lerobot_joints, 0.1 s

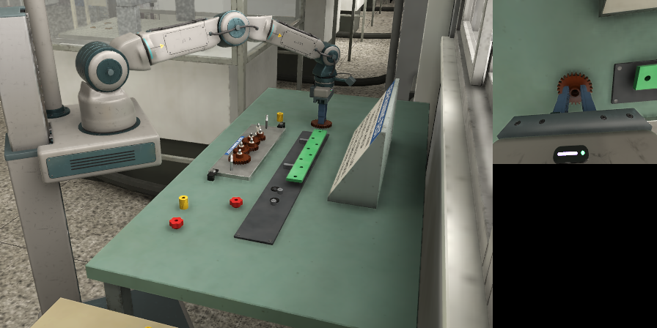R joints -10 76 -14 39 15 67 42, 769 66 24, 0 0 -100, -66 -75 1, 21. Torso joints 594. Base. Camera -75 -1343 632, 34 84 -43, 93 -37 0
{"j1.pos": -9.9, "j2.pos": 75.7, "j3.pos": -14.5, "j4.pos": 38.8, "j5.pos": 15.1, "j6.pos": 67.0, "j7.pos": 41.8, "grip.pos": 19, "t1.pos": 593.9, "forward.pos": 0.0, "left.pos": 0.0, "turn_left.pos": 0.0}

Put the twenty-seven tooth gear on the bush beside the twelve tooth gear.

{"j1.pos": -10.7, "j2.pos": 70.2, "j3.pos": -14.6, "j4.pos": 45.2, "j5.pos": 14.8, "j6.pos": 66.1, "j7.pos": 41.1, "grip.pos": 0, "t1.pos": 594.1, "forward.pos": 0.0, "left.pos": 0.0, "turn_left.pos": 0.0}
